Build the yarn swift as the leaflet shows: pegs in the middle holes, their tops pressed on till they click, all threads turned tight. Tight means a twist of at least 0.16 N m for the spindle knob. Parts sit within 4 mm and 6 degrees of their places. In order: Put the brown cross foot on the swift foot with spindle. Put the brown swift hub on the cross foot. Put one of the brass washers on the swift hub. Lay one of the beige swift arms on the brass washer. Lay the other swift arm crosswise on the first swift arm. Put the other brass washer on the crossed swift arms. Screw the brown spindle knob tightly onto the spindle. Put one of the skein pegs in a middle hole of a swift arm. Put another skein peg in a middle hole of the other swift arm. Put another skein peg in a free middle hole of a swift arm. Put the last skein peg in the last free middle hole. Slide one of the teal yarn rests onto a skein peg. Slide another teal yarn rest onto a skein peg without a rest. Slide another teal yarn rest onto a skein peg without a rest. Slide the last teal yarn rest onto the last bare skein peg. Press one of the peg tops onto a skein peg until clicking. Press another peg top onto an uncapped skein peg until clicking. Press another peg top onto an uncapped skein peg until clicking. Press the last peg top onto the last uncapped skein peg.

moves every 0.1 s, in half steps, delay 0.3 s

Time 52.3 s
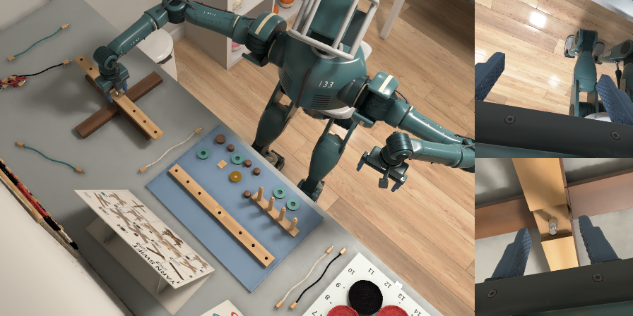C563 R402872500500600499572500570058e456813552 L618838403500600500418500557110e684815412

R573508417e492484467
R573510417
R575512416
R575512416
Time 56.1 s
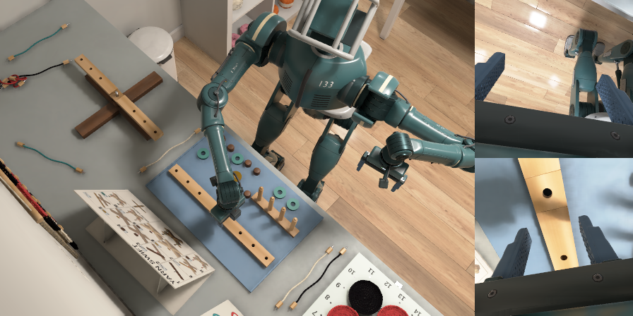C563 R503881385500600500571500570058e489814458 L618838403500600500418500557110e684815412

R502522500
hold
R500500500
hold
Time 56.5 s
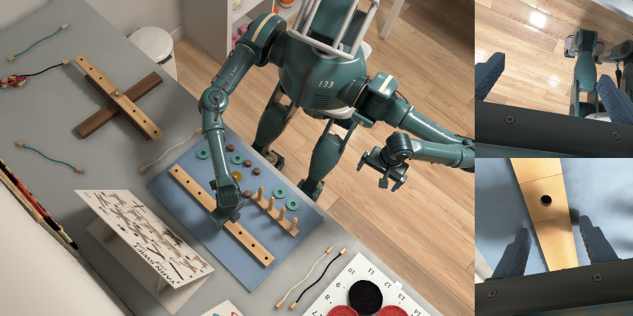C563 R503889385501600500571499571058e490818457 L618838403500600500418500557110e684815412

R500500500500500500471
R500500500
hold
hold
hold
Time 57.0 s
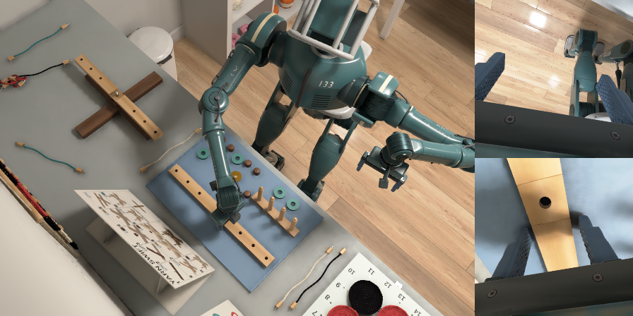C563 R503890385501600500570500571053e490819457 L618838403500600500418500557110e684815412

hold
R500494500
R497466503
R489434510
R475414525500506500500
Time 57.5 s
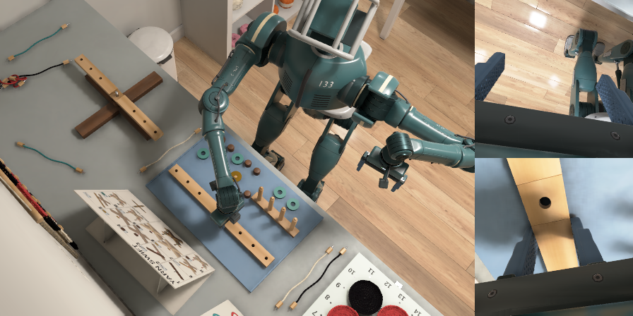C563 R503890385501600500570499571040e490819457 L618838403500600500418500557110e684815412

R461412540500512500500
R447424555500520500500
R436440564500528500500e436452566
R428454573502532500500e439460571
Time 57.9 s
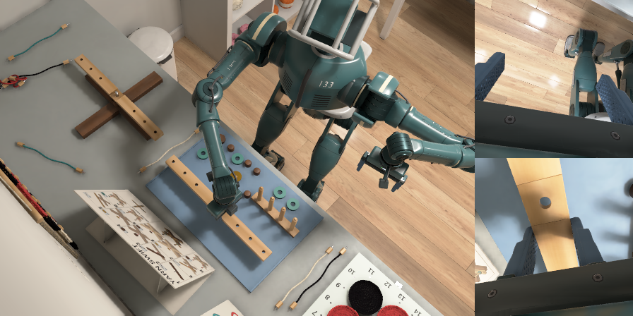C563 R498873390500600499573500568040e482809463 L618838403500600500418500557110e684815412

R425464576502532499500e442472574
R423474577502532499500e445482579
R420482579502532500500e451486580
R420488579502532500500e457492580
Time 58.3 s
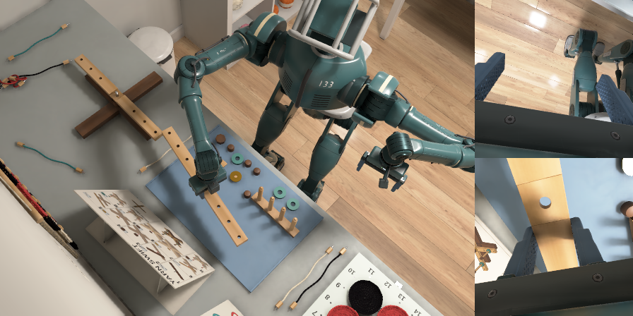C563 R485864403500600499585500553040e472802475 L618838403500600500418500557110e684815412

R423490577500532500500e463496581
R422494579500532500500e467500580
R422498579502532500500e474502578
R422500579502532500500e479504575
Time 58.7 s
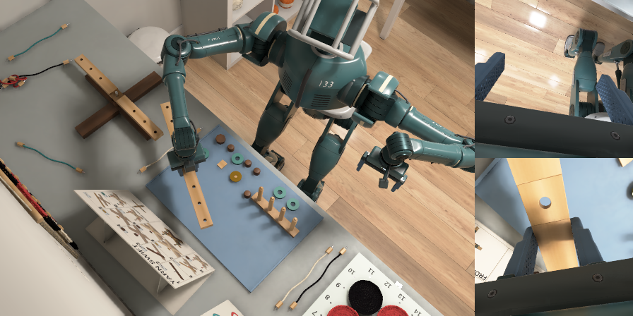C563 R468860420500600499595500530040e461799492 L618838403500600500418500557110e684815412

R423500577502532500500e483508574
R423500577502532500500e488510571
R420500579502532500500e492510570
R422500579500532500500e494512564
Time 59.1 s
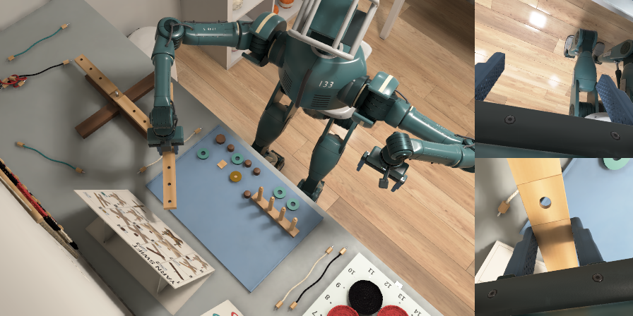C563 R451860437500600499600500506040e455799510 L618838403500600500418500557110e684815412

R423500577500532500500e497512559
R423500577502530500500e500512549
R423502577502530500500e501512544
R423502577500532500500
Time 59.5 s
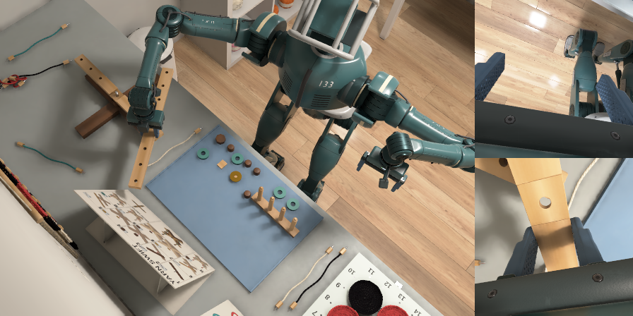C563 R434860454500600499598500482040e453802526 L618837403500600500418500557110e684815412

R422500579500532500500
R423500577502532500500
R423502577502532500500
R425506578500532500500
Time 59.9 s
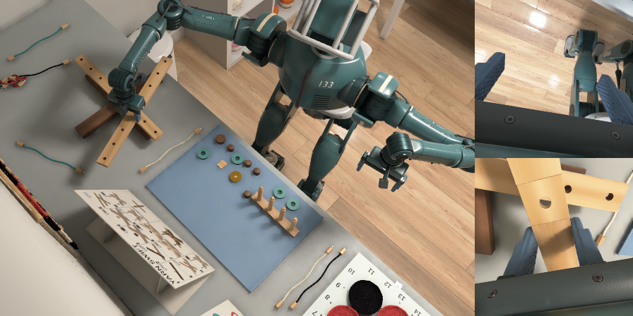C563 R417861471500600499591499459040e453805537 L618838403500600500418500557110e684815412

R425514576500532500500
R442530558502528500500
R462542536502522500500
R482530516
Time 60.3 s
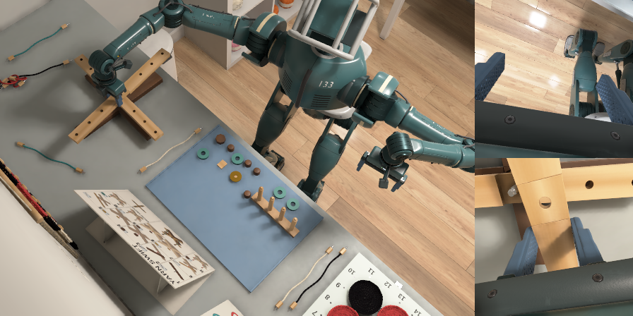C563 R400862488501600499578499438040e453807541 L618838403500600500418500557110e684815412

hold
R502498499500500500500
R502498499
R500500500
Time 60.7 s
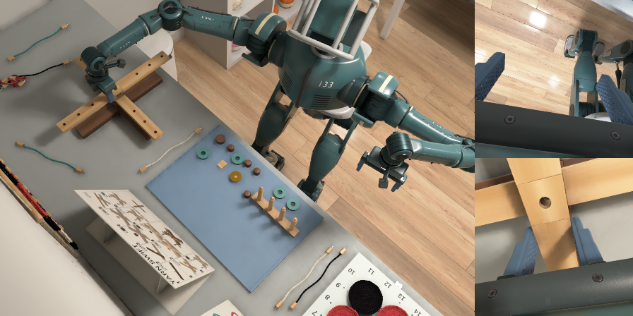C563 R393869496500600500570500428040e453810541 L618838403500600500418500557110e684815412

R500504498502500499500
R503506497505498497500
R502512499508498492500
R500518500511500488500
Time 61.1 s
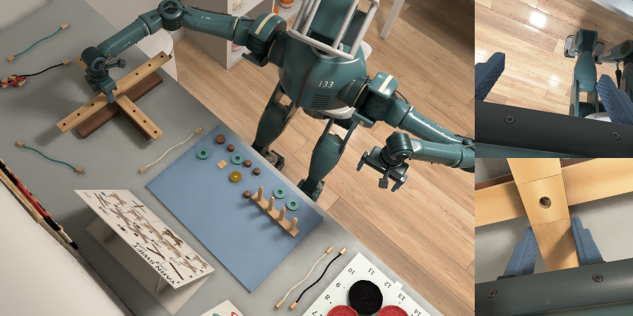C563 R393869495500600500570500428040e453810541 L618838403500600500418500557110e684815412

R498518500508500492500
R500512500e498496485
R502504500
R503500503
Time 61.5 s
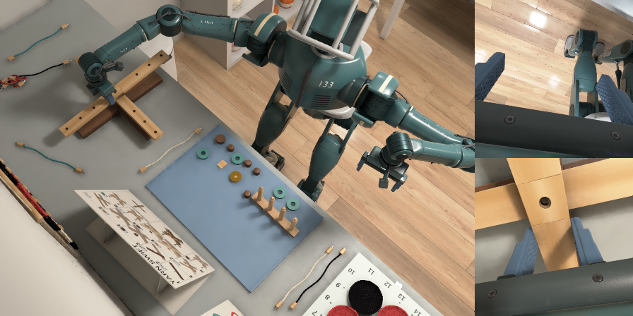C563 R393872495507600506570500429040e452811535 L618838403500600500418500557110e684815412

R501502502495500505500
R500504500491500510500
R501504496492500508500
R503504495
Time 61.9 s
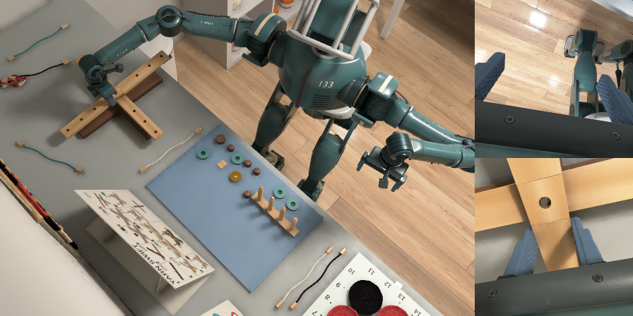C563 R394874495506600506570500429040e452810534 L618838403500600500418500557110e684815412

R499502496
R495502497
R496502501
R499502506
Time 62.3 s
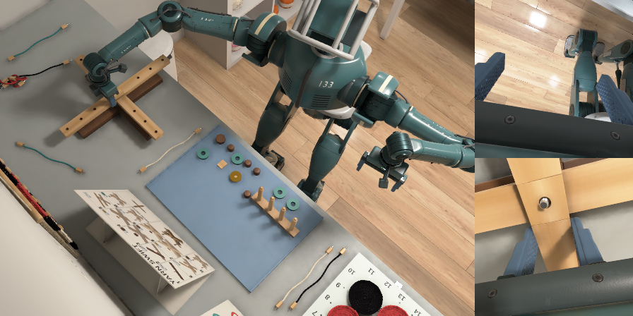C563 R393875495501600501570500429040e453811539 L618838403500600500418500557110e684815412

R502502507
R505504503
R504508501
R500514498
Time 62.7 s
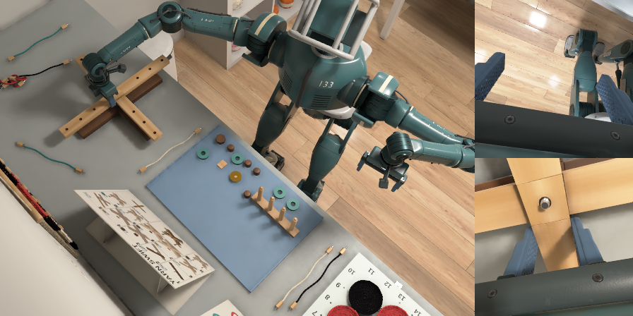C563 R393875495501600501570500429040e453811539 L618838403500600500418500557110e684815412

R500512498
hold
hold
R500504500500500500518
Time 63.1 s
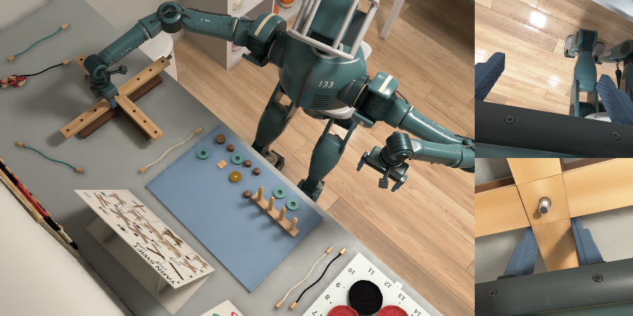C563 R393877495501600501570500429040e453811539 L618838403500600500418500557110e684815412

hold
hold
hold
hold
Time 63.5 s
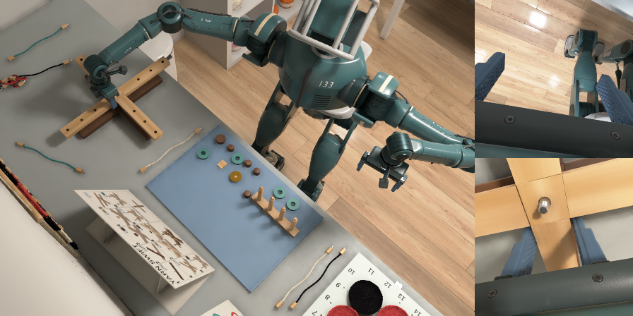C563 R393877495501600501570500429048e453812539 L618838403500600500418500557110e684815412

hold
R502482499
R508452494
R527432482
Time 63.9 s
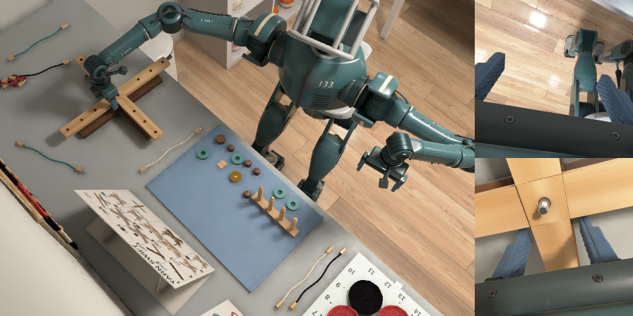C563 R393878495501600501570500429058e453812539 L618838403500600500418500557110e684815412

R555432469
R577450458
R589470448
R594488446
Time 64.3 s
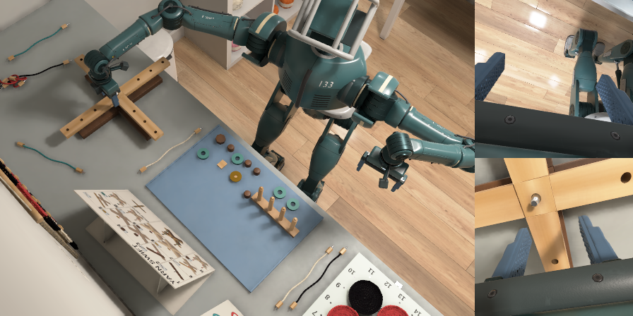C563 R398867492501600501570500429058e453809541 L618838403500600500418500557110e684815412

R595500444498500500500e501490502
R597508444e500488494
R597512442e497494487
R597514444e495496478
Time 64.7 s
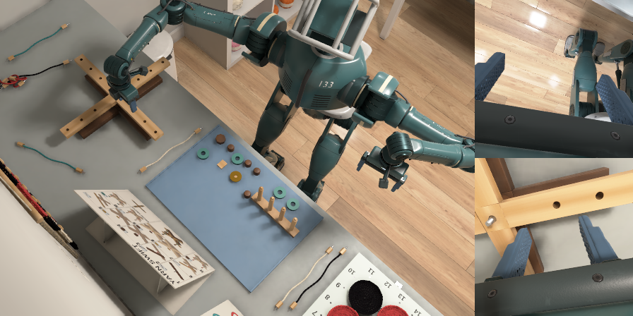C563 R419861480500600501570501429058e455807546 L618838403500600500418500557110e684815412

R595516444e495492472
R594516446e494490459
R595516444e494488451
R595516444e495486447
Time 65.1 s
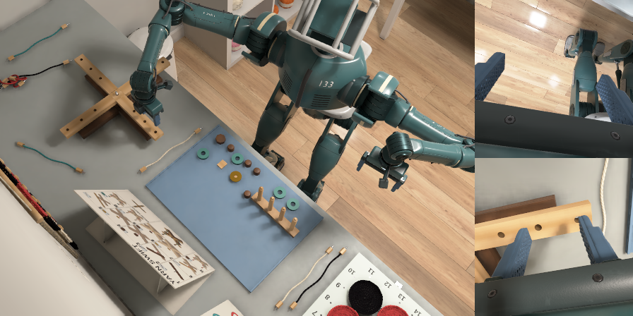C563 R438864469500600501570501429058e454806543 L618838403500600500418500557110e684815412

R597514444498498500500e497486437
R594514446e500486434
R594516446e505486425
R595516444e508488420
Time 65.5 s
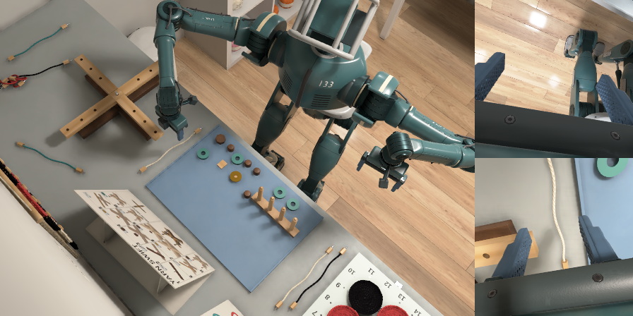C563 R458867457500600501570501429058e453803533 L618837403500600500418500557110e684815412

R595514444e513490415
R594514446e520488412
R592514445498500500500
R592518445
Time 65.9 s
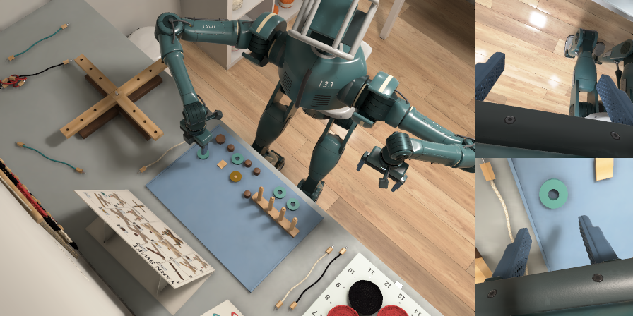C563 R479871445500600501571501429058e454800516 L618837403500600500418500557110e684815412

R592524445
R580536452
R556548467
R532544481
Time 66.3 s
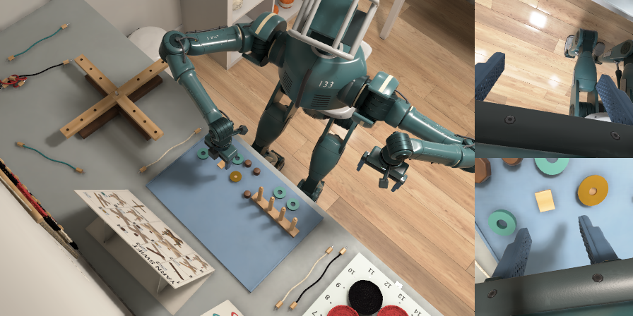C563 R499874433500600500571500429058e459799496 L618838403500600500418500557110e684815412

R512522493
hold
hold
hold
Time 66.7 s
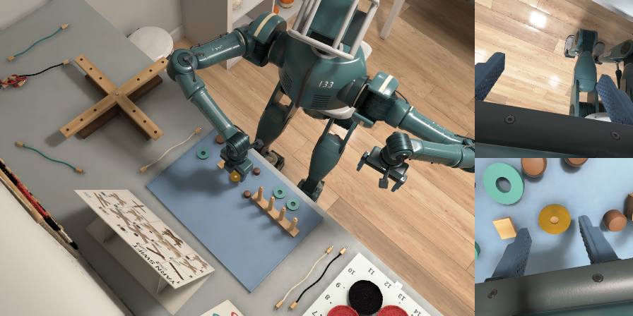C563 R510883426500600500571500429058e465803482 L618838403500600500418500557110e684815412

R500522502
R500540502
R500530500
R500510500
hold
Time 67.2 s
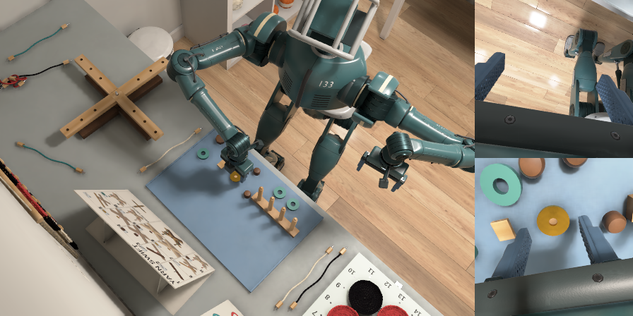C563 R510885426500600500571500429058e465804482 L618838403500600500418500557110e684815412

hold
R500500500500500500473
hold
hold
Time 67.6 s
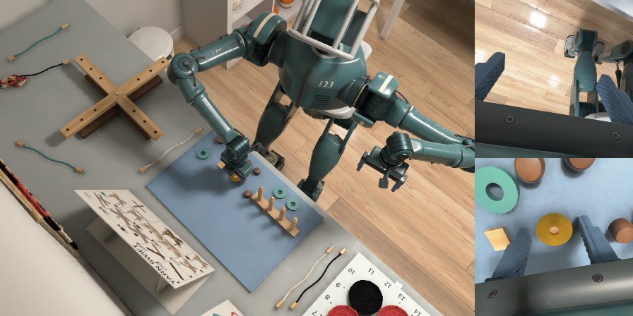C563 R510889427500600500571500429058e466806481 L618838403500600500418500557110e684815412

hold
hold
hold
R498496501
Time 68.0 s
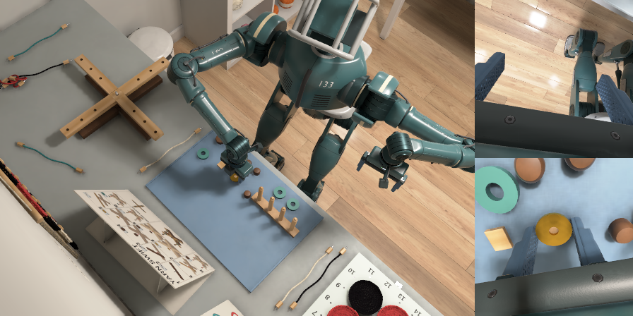C563 R510889427500600500571500429041e466806481 L618838403500600500418500557110e684815412

R488472507
R475450516
R453446531e474466555
R430458546
R420470556
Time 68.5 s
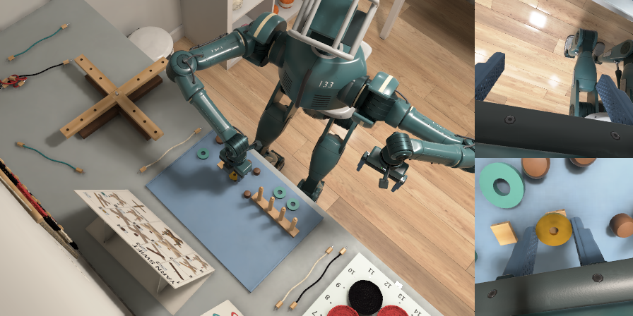C563 R508885428500600500571500429041e465805483 L618838403500600500418500557110e684815412

R415478559
R415482557
R415482557
R415482557
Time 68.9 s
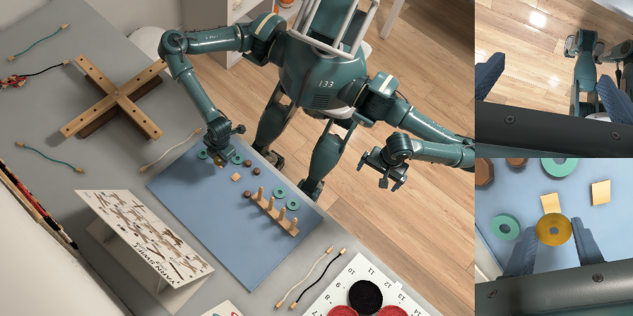C563 R493876438501600499571499429041e458800498 L618838403500600500418500557110e684815412

R415482557e492504587
R415482559e497506584
R415480557e501512579
R413480556e504514573
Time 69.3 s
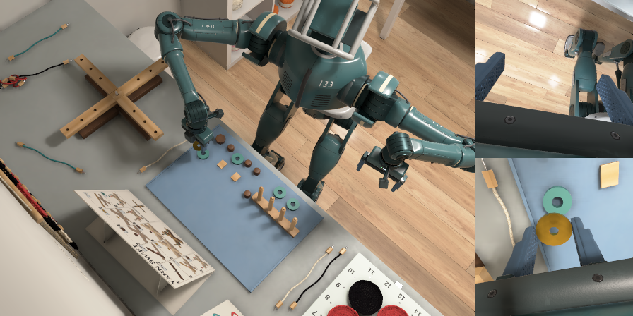C563 R475872451501600499571499429041e453802519 L618838403500600500418500557110e684815412

R415484557501502502500
R415482557
R415482557
R415482557
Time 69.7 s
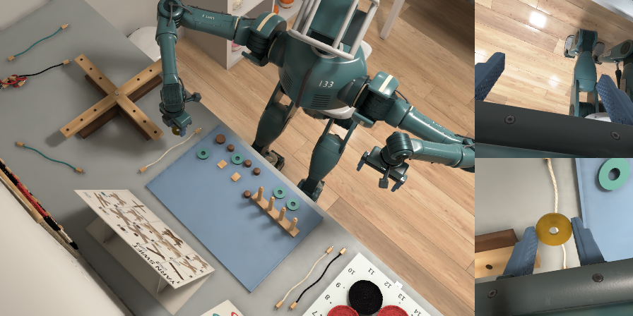C563 R456868463501600499571499429041e453804536 L618838403500600500418500557110e684815412

R415482557
R415480557
R415482557
R415482557
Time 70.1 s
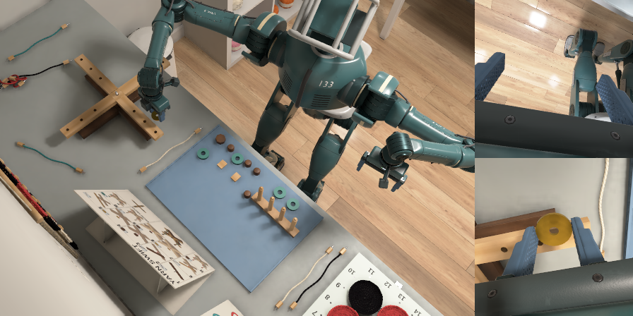C563 R438864476500600500570500429041e455808548 L618838403500600500418500557110e684815412

R417482557500502500500
R415482557e502490500
R418482556e498490493
R426482547e497492489
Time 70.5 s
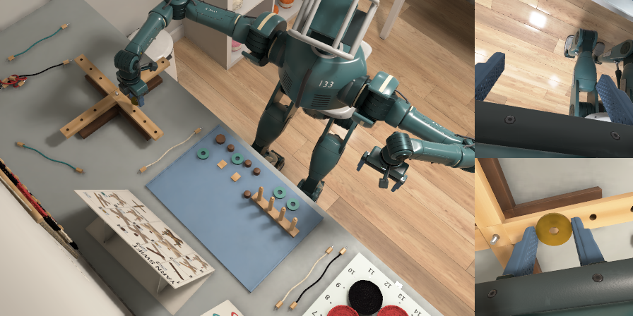C563 R419860488500600499570499429041e457811553 L618838403500600500418500557110e684815412

R441488539
R465492522
hold
hold
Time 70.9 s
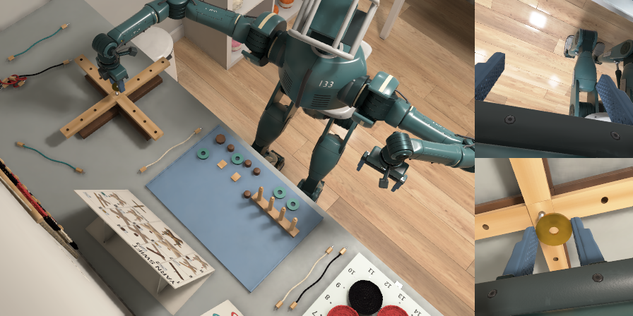C563 R403857500500600499570499428041e457809553 L618837403500600500418500557110e684815412

hold
hold
R500500500
R500512500
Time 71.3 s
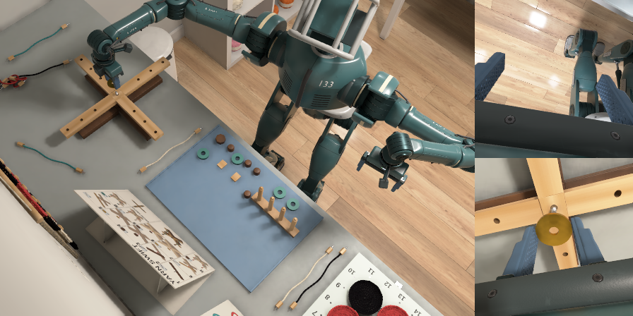C563 R400856502500600499570500428041e456808552 L618838403500600500418500557110e684815412

R498534500
R499544498502500500500
R499540498
R500530498
R500528500
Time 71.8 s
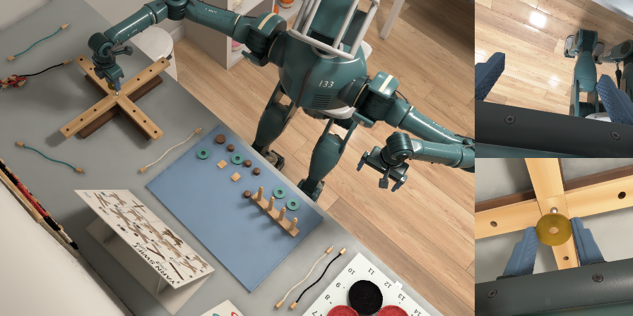C563 R400861502500600500570500428041e456809552 L618838403500600500418500557110e684815412

R500528502
R500526502
R500524500
R500524500
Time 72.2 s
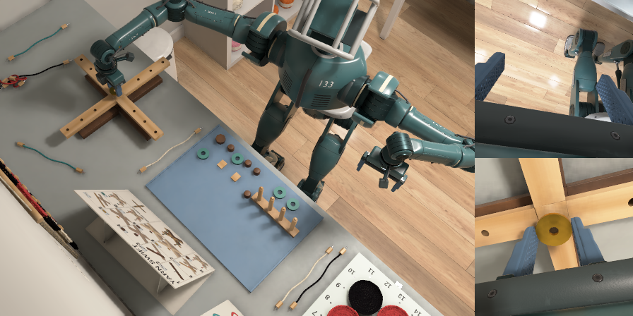C563 R400868501500600500570500428041e456811551 L618838403500600500418500557110e684815412

R500518500
R500510500
R500502500
hold
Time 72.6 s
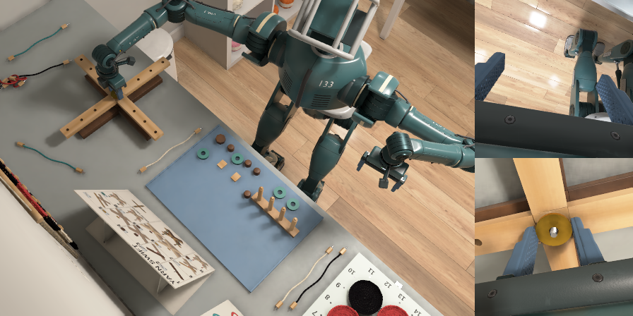C563 R400873502500600500570500428041e456812551 L618838403500600500418500557110e684815412

hold
R500502500500500500517
hold
hold
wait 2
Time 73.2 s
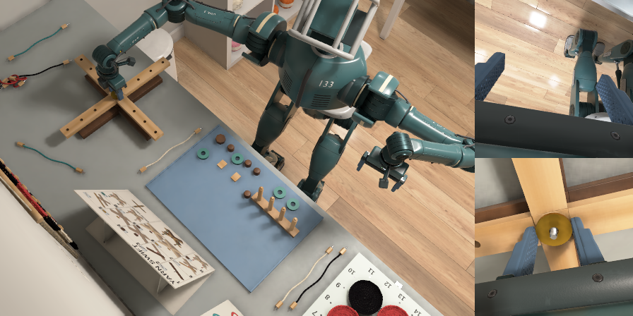C563 R400873501500600500570500428042e456812551 L618838403500600500418500557110e684815412

hold
R505486497
R514458495500498500500
R537446485500488500500
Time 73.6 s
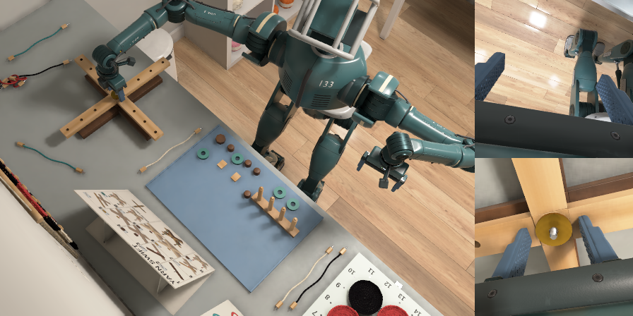C563 R400873501500600500570500428058e456812551 L618838403500600500418500557110e684815412

R571460473500476500500
R592484463500468500500
R599502461500464500500
R601514462500464498500
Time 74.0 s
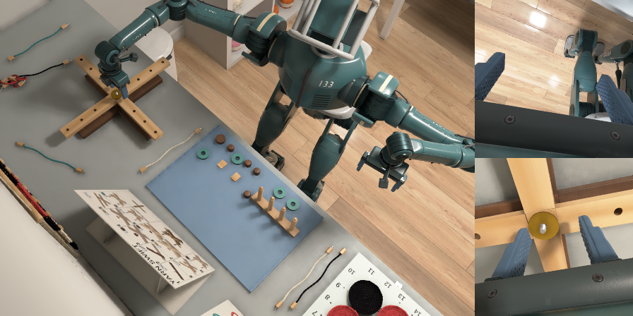C563 R408865498500600500576500435058e457812555 L618838403500600500418500557110e684815412

R601520462500464498500
R601522462500464498500
R601522462500464498500
R599522459500464498500e496488484
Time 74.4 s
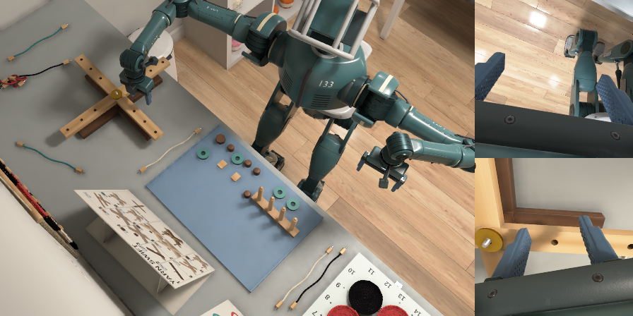C563 R427866491499600500589500454058e459814559 L618838403500600500418500557110e684815412

R601522460498464500500e491484477
R601520460498464500500
R601522462500464498500
R599522461500464498500
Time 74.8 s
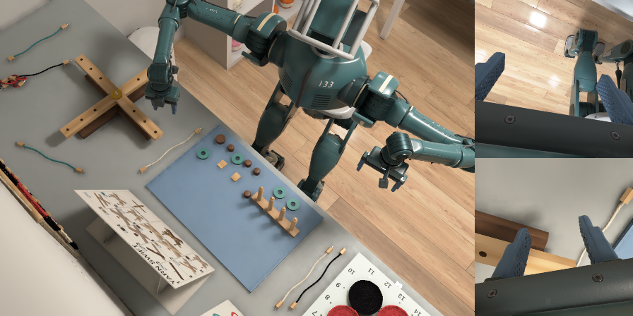C563 R449871482499600500598501480058e458813557 L618838403500600500418500557110e684815412

R599520461500464498500
R599520461500464498500e485472422
R597520461498464500500
R592518463498468500500
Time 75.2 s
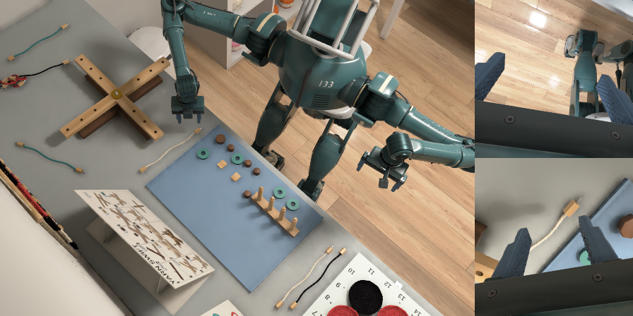C563 R470875474499600500600501508058e455810548 L618838403500600500418500557110e684815412

R580516469500472498500
R557512477500480498500
R525506490
R504502499498498500500
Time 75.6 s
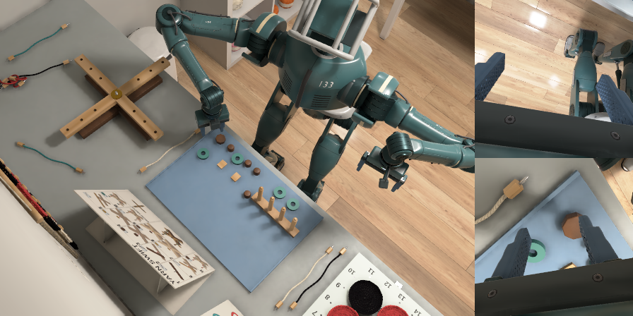C563 R491879466499600500595500532058e452805530 L618838403500600500418500557110e684815412

hold
hold
R500516498500500498496
R500534498
